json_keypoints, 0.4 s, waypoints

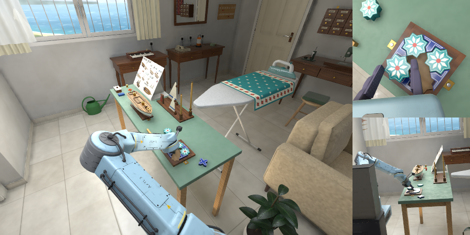R 596 -203 50, 46 -45 -77, -69 -73 1, 58. Base. Camera 16 139 724, 70 -42 -58, -51 -86 0
{"arm": {"points": [540.7, -148.9, 141.8, 622.8, -174.3, 49.4, 569.2, -230.8, 50.2]}, "base": [0.0, 0.0, 0.000]}

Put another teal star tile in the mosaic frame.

{"arm": {"points": [540.8, -148.4, 137.1, 621.8, -174.4, 44.7, 571.3, -228.6, 45.4]}, "base": [0.2, -0.1, 0.000]}
